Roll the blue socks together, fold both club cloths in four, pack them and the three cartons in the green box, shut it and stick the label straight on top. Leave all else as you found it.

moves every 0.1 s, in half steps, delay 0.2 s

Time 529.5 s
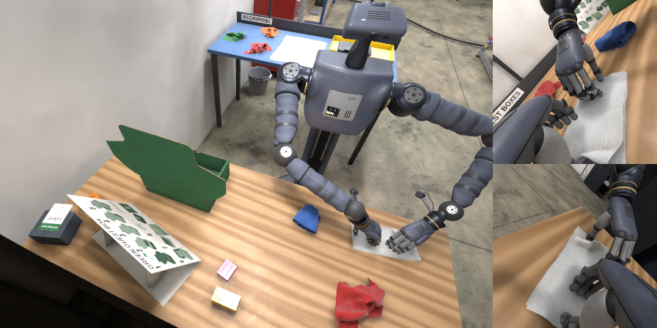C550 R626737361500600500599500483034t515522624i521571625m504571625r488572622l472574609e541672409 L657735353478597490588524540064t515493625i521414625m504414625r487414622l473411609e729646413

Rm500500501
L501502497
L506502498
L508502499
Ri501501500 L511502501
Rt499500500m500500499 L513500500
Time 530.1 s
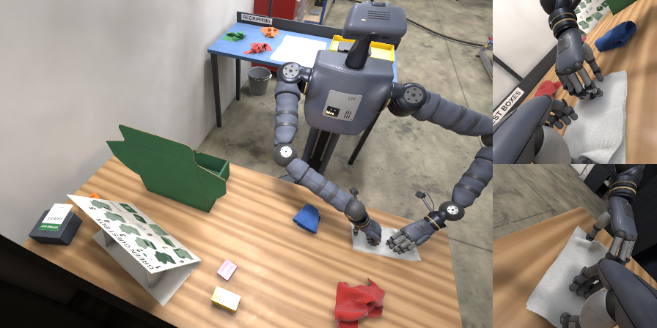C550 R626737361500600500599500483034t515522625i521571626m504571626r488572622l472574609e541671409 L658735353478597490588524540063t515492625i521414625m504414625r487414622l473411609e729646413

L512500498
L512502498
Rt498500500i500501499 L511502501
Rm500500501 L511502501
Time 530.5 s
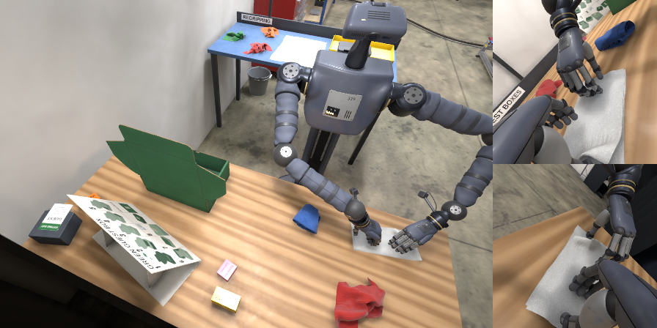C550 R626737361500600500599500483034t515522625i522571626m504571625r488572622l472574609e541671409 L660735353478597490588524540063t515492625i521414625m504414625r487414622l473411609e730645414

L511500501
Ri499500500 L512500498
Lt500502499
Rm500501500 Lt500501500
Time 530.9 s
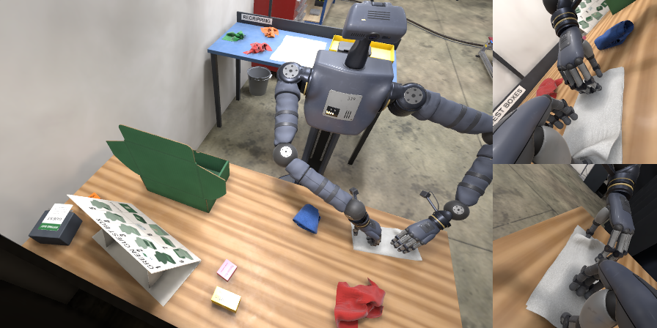C550 R626737361499600500599501483034t515522625i521572625m504571625r488572622l472574609e541671409 L663735354478597490589524540063t515492625i521414625m504414625r487414622l473411609e731644415

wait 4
L499502498
Rm499501500
hold
hold
Rm500501500 L504502501
L508502506
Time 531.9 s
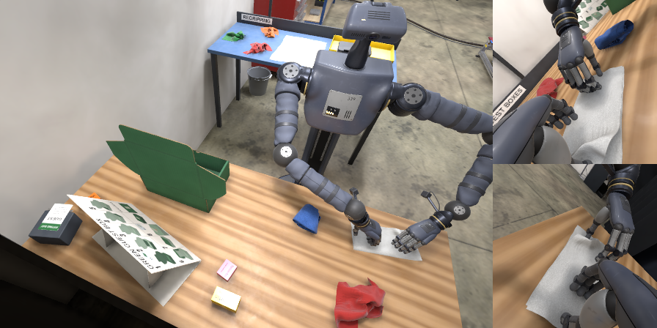C550 R626737361499600500599501483034t515522624i521572625m503571625r488572622l472574609e541671409 L663735354478597490588524540064t515493625i521414625m504414625r487414622l473411609e731644415

L511502507
L511502507
L511502507
Rm501500500 L509502508t500501499
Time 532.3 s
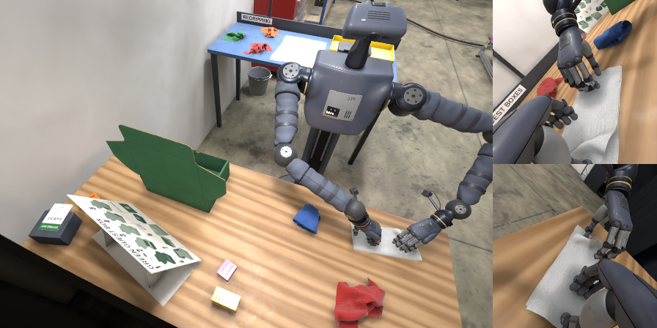C550 R626737361499600500599501483034t515522624i521572625m504572625r488572622l472574609e541671409 L665735355478597490588524540063t515492625i521414625m504414625r487414622l473411609e731643417

L509500508
Rt498499499 L511500507
L511502507t500501500
L510502505
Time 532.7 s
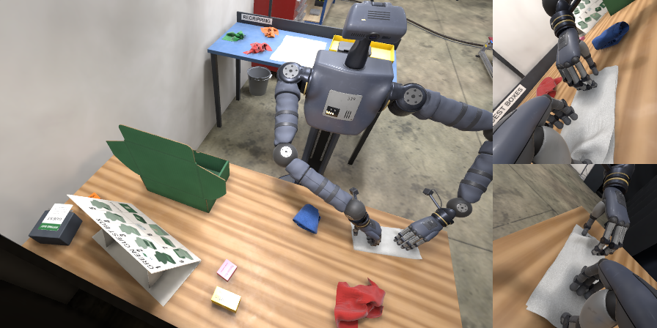C550 R626737361499600500599501483034t515522624i521572625m504572625r488572622l472574609e541671409 L667735357478597490588524540063t515492624i521414625m504414625r487414622l473411609e732642418

Rt500503500r500495500l500495500 L508500506
Rt501509499i500497500m500499500 L509500508e503498510
Rt501515497i500494499m500497499 L511502507e503498510
Rt501516497i500493499m500496499 L510502505e504498507
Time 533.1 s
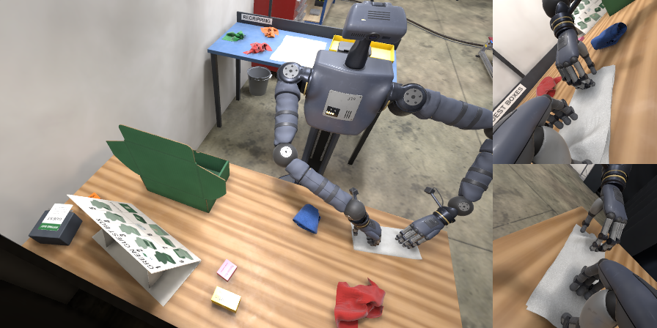C550 R626737361500600500599500483033t515523624i521571625m504572625r488569622l472571609e541672409 L669735359478597490588524540064t515493624i521414625m504414625r487414622l473411609e733641420

Rt501509498l500499500e501502502 L508502504e503502510
Rt500501501i500498500r499498500l500498500
Rt499495502m500499501l500497500 Lt500501501
Rt499494502i500500501r500497500
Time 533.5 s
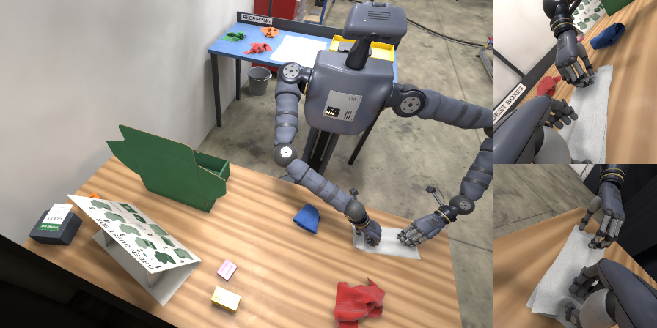C550 R627738361500600500599500483016t516537621i521567624m504568624r488567622l472569609e541672410 L671735360478597490589524540063t515492624i521414625m504414625r487414622l473411609e733641422

R494508500l500498500 L497500499
Rt500495502r500498500l500498500
hold
Rt500496501r500499500
Rr500499500l500499500 L497498499
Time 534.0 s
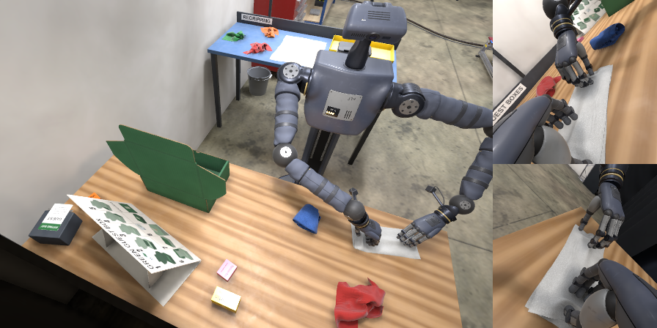C550 R626738361501600500599499483020t515533623i521567625m504567625r487563622l472565609e541672410 L670735360478597490589524540063t515492625i521414625m504414625r487414622l473411609e734641422

R496510501m500499500r500499500 L499488498501500497500t501501499
R496508501 L498474494504500492500
L493462485505500490500
R492506501 L489458478506502487500
R486504502 L485464467508502485500t499500500
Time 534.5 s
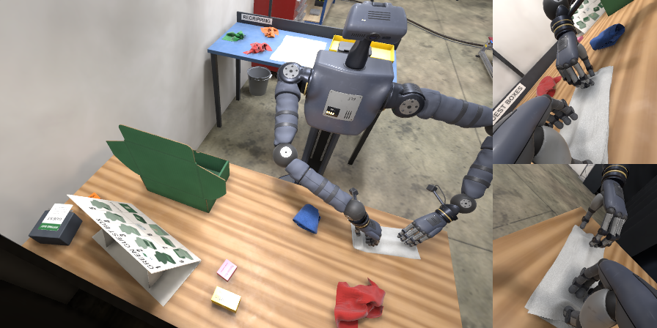C550 R627738361500600500599500483020t515532623i521567625m504567625r487562622l472564609e541672410 L670731359482598492589520540064t515493624i521414625m504414625r487414622l473411609e734638422

R476506504 L482472457507502483500
R466506505t500497501 L482474451507500481500
R460506507 L484476451507500481500
R458506507 L484476451507502483500
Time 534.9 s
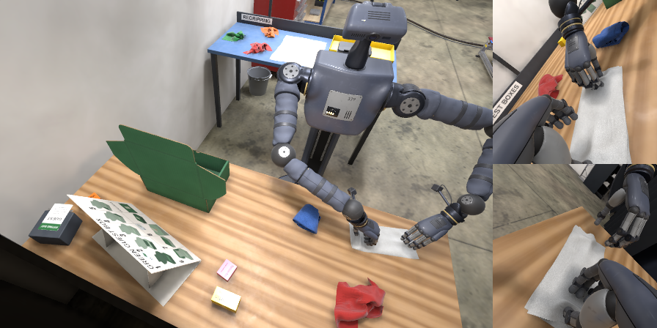C550 R624737361500600500599500483021t515531623i521567625m504567625r487562622l472564609e539672410 L668724353491600496592509539064t515493624i521414625m504414625r487414622l473411609e733642420

R456506508 L483476453507502483500
R456506508 L481476454507502483500
R456506506 L479478454507502483500
R458506505 L475482454505502484500
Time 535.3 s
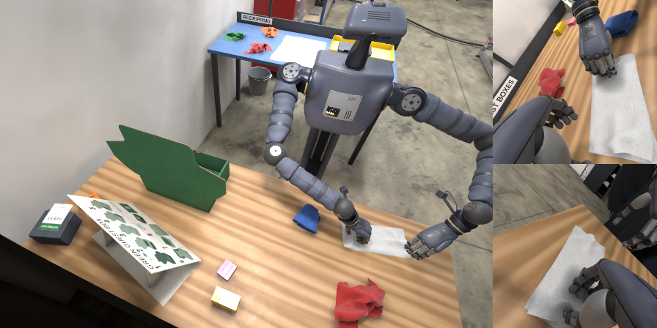C550 R615737363500600500599500483021t515531623i521567625m504567625r487562622l472564609e529672412 L664718341506600503592493538064t515493624i521414625m504414625r487414622l473411609e725657410

R460506507 L471486455504504486500
R466506507 L467490456505506488500
R477506505 L466490454505506488500
R486506502 L467490456503506489500
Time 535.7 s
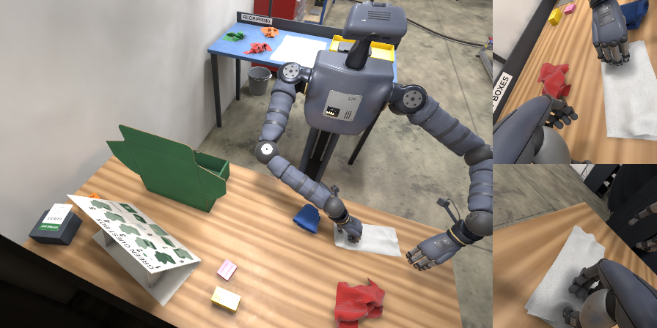C550 R607737364500600500599500483021t515531623i521567625m504567625r487562622l472564609e522672414 L659714331518598507592481535064t515493624i521414625m504414625r487414622l473411609e714663399

R494502502 L467490456503504489500
R498492501 L467490456503504489500
R504482501e499484492 L469490457503506489500
R518472498t500497500m500501500r500502500l500502500 L475492468503504491500
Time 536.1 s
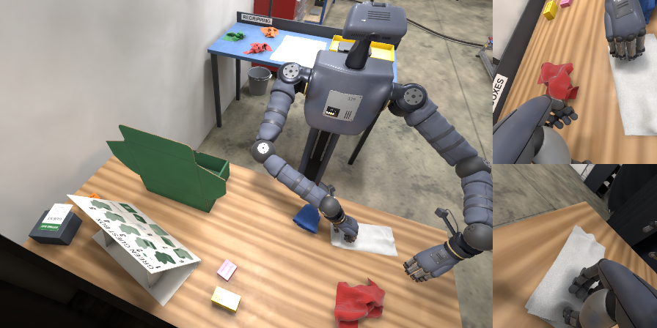C550 R605737364500600500599500483022t515530624i521567625m504567625r487562622l472564609e521672415 L652712322526596509591472531064t515493624i521414625m504414625r487414622l473411609e701665387

R532470496499500498500t500494500i500504500m500505500r500510500l500510500 L483494480502502493500
R543480497499498498500r500509500 L495498491
R549488495499498498500
R550492492 L500500500
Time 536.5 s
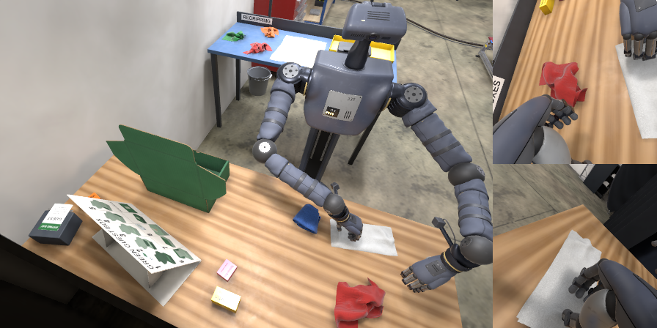C550 R610732364501600500599499483029t515525624i521569625m504569625r487568622l472570609e525669412 L647711315533594511590466528064t515493624i521414625m504414625r487414622l473411609e693664382

R550494492501500496500
R550496492
R546500493499498498500
R537504497
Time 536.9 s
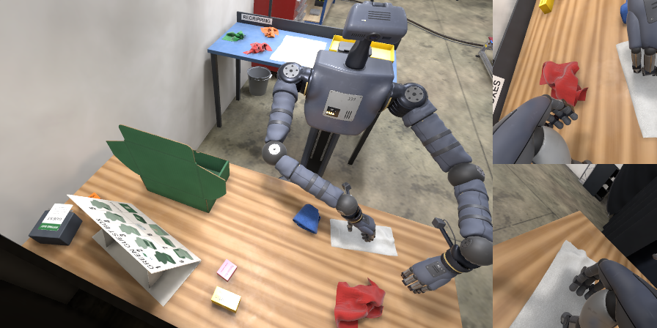C550 R621730362503600500599497484034t515523624i521571625m504571625r487572622l472574609e535670410 L648711315533594511590466528064t515493624i521414625m504414625r487414622l473411609e693664382

R525504498
R510502499
R502500499
hold
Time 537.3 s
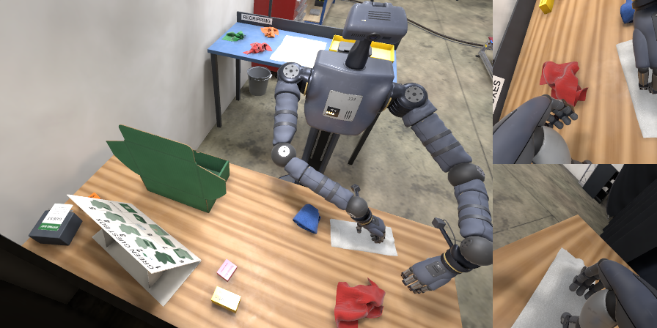C550 R628731361503600500599497485034t515523624i521571625m504572625r487572622l472574609e540670409 L648711315532594511590466528064t515493624i521414625m504414625r487414622l473411609e693664382

hold
hold
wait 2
L499498503
hold
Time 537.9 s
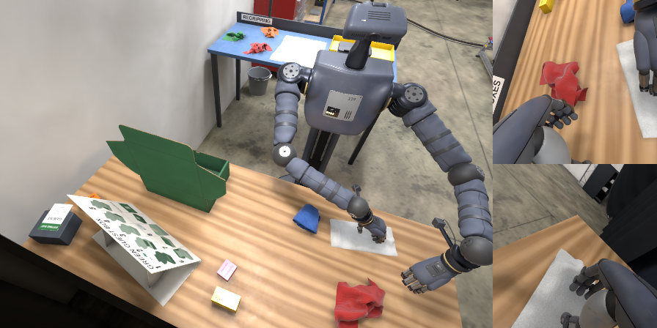C550 R628731361503600500599497485034t515523624i521571625m504572625r487572622l472574609e540670409 L648711315533594511590466528064t515493624i521414625m504414625r487414622l473411609e693664382

hold
R497504499t500498500i500502500m500502500r500502500l501502500e497496499
R495510497e499496498
R492516496e499506504
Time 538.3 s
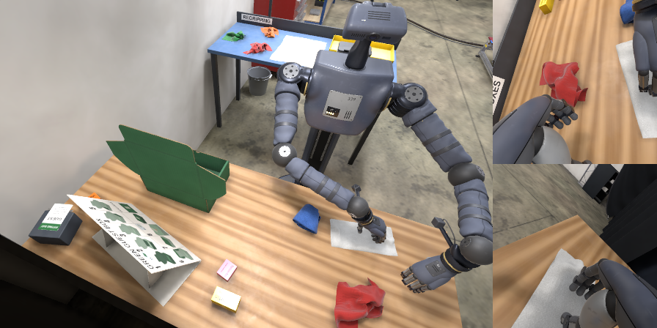C550 R628731361503600500599497485034t515522624i521571625m504572625r487572622l472574609e540670409 L648710315533594510590466528064t515493624i521414625m504414625r487414622l473411609e693664382

R491520499e500512506
R494522500
R496522499
R500518500
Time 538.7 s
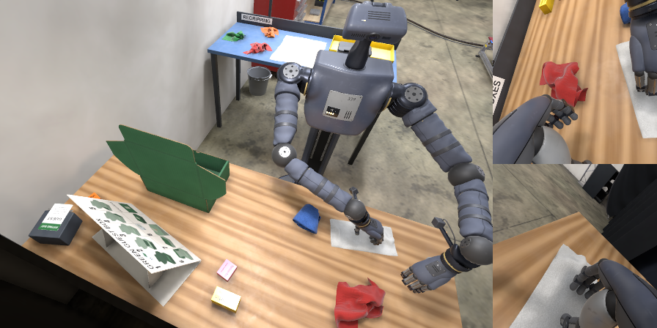C550 R626735360503600500599497485037t515521624i521573625m504573625r487573622l473576609e541672410 L648710315533594510590466528064t515493624i521414625m504414625r487414622l473411609e693664382

R500512500
hold
R500508500
Rt500500501
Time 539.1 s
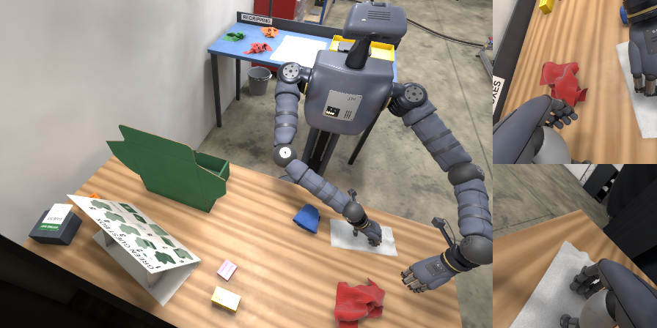C550 R626737360503600500599497485038t515520624i521573625m504573625r487573622l473576609e541673410 L648710316533594510590466528064t515493624i521414625m504414625r487414622l473411609e693664382

hold
Rt500504500i500496500m500497500r500496500l500496500
Rt500505500m500496500r500495500l500495500
Rt500505500i500495500m500496500r500495500
Rt500505500i500495500m500496500r500495500l500495500
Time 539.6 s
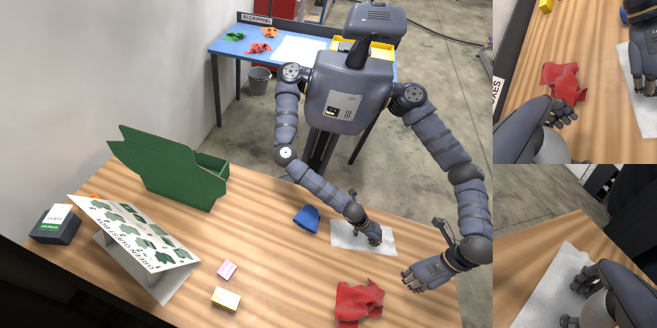C550 R627737360503600500599497485036t515520624i521571625m504572625r487572622l473574609e542673410 L648710316533594510590466528064t515493624i521414625m504414625r487414622l473411609e693664382

Rt500505500i500495500m500496500r500495500l500495500
Rt500506500i500495500m500496500r500495500l500495500
Ri500495500m500496500r500495500l500495500
Rt500502499i500495500m500496500r500495500l500495500
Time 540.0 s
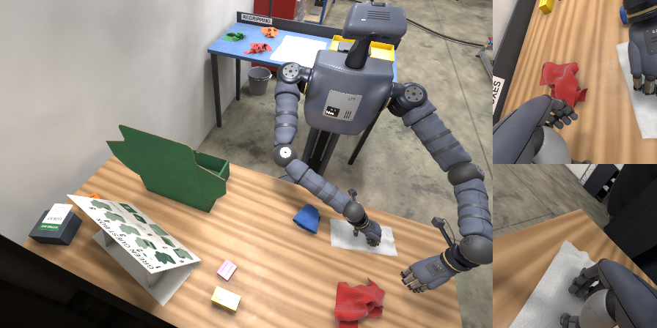C550 R626737360502600500599498485029t515522625i521565625m504567625r487565622l473568609e542673410 L647710316533594510590466528064t515493624i521414625m504414625r487414622l473411609e693664382

Ri500495500m500496500r500495500l500495500
Ri500495500m500496500r500495500l500495500
Rt500501500i500495500m500496500r500495500l500495500
Rt500501500i500495500m500496500r500495500l500495500
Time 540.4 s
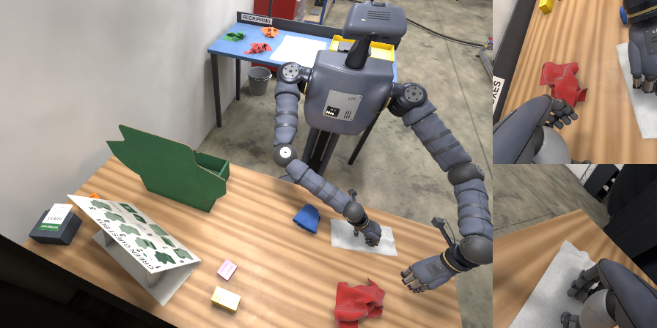C550 R626737360502600500599498485023t515523624i521559625m504562625r487559622l473562609e542673410 L647710316533594510590466528064t515493624i521414625m504414625r487414622l473411609e693664382

Ri500494500m500496501r500494500l500495500
Ri500494499m500496500r500494500l500495500
Ri500494499m500495500r500494500l500495500
Ri500494499m499494500r500495500l500495500
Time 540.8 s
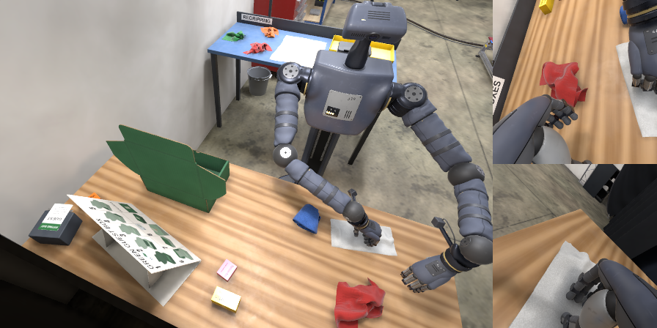C550 R627737360503600500599497485018t515523624i521554626m504558626r487553622l472556609e542673410 L648710316533594510590466528064t515493624i521414625m504414625r487414622l473411609e693664382

Rl500496500
Ri500497499m500495499
Rm500494499
R498508501t501517497i499495498m501496498
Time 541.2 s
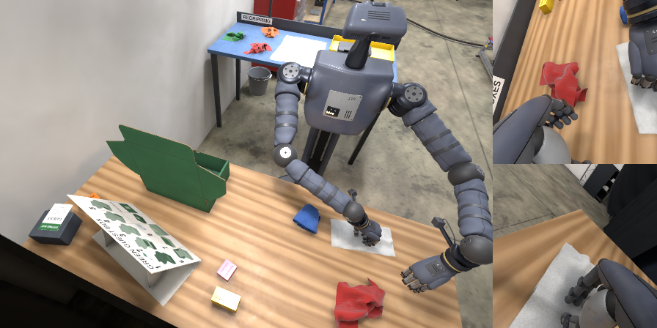C550 R627737360503600500599497485013t515522624i521548625m504552626r487547622l472550609e542673410 L648710316533594510590466528064t515493624i521414625m504414625r487414622l473411609e693664382

Rt503530491i499489495m501494496
Rt504540485i498483491m501491495
Rt504530487i499485492
Rm500492497
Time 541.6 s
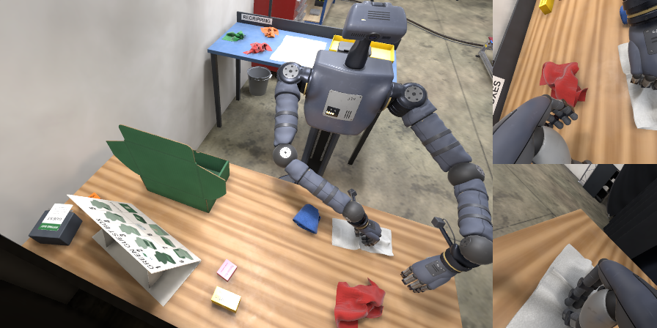C550 R626738360503600500599497485000t515535622i520544623m505547623r487547622l472549609e542673410 L648710316533594510590466528064t515493624i521414625m504414625r487414622l473411609e693664382

Rt505526488i498483491m501492497
Rt506525488
Rt506526488
hold
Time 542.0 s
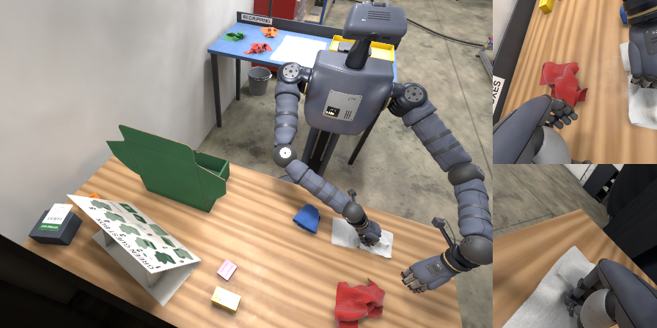C550 R626738360503600500599497485000t513541621i521545624m503543623r487547622l472549609e541673410 L648710316533594510590466528064t515493624i521414625m504414625r487414622l473411609e693664382

Rt506526487
Rt506526487
hold
R500498500
R500490500
R500482500
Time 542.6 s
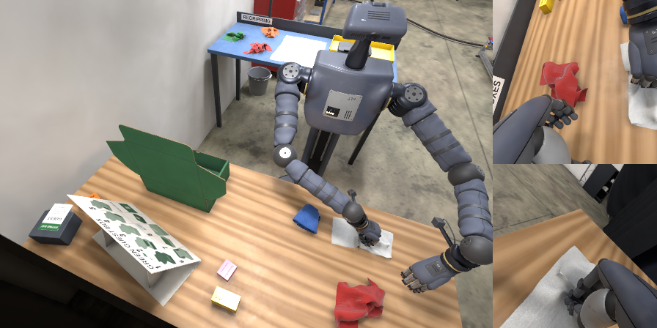C550 R626738360503600500599497485000t513542621i521546624m503544624r487547622l472549609e541673410 L648710315533594510590466528064t515493624i521414625m504414625r487414622l473411609e693664382

R498474501
R499472503m502493496
R500472500
R500472500
